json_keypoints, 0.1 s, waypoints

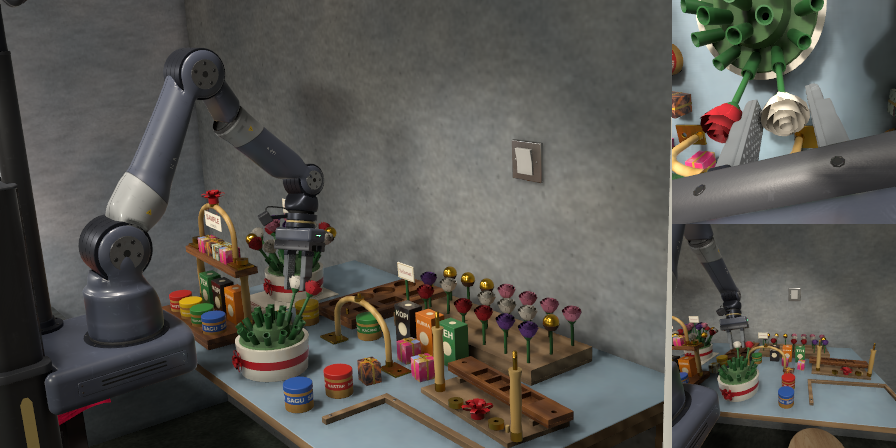R 427 -46 972, -27 -15 -95, -16 98 -11, 39. Base. Camera -514 -1550 1557, 56 79 -25, 81 -59 -7
{"arm": {"points": [459.8, -27.8, 1086.6, 432.1, -75.0, 975.7, 422.5, -16.8, 969.3]}, "base": [0.0, 0.0, 0.000]}

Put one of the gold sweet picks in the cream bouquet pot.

{"arm": {"points": [462.3, -27.4, 1093.3, 434.7, -74.6, 982.4, 425.2, -16.4, 975.9]}, "base": [-0.1, 0.2, 0.000]}
